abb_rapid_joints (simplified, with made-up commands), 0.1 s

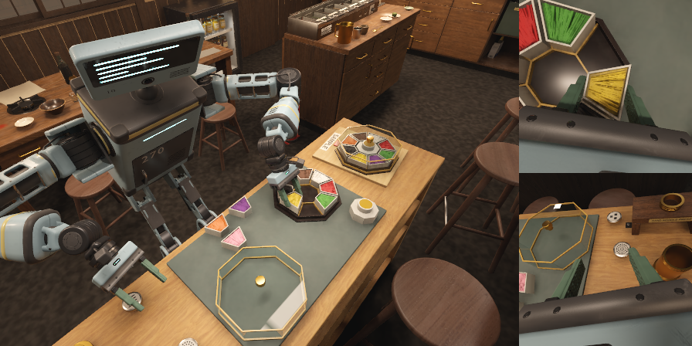R joints 142 79 -119 125 -126 40 49, 555 -335 168, 79 22 -58, 27 -96 -1, 68. L joints 125 45 -108 113 -119 67 77, 564 206 64, 49 1 -87, 1 -100 0, 57. Torso joints 401. Base. Camera 990 -374 855, -52 51 -68, 72 69 -4
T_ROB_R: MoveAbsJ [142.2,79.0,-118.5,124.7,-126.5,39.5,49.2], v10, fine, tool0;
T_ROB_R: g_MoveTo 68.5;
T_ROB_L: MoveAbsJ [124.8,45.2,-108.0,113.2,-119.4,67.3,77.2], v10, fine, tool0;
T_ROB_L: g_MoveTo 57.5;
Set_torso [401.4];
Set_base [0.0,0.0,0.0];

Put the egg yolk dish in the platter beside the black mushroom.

T_ROB_R: MoveAbsJ [142.1,79.0,-118.6,124.7,-126.7,39.4,49.3], v10, fine, tool0;
T_ROB_L: MoveAbsJ [124.3,44.8,-109.5,112.8,-120.7,66.0,78.2], v80, fine, tool0;
T_ROB_L: g_MoveTo 47.6;
Set_torso [402.3];
Set_base [0.0,0.1,0.0];
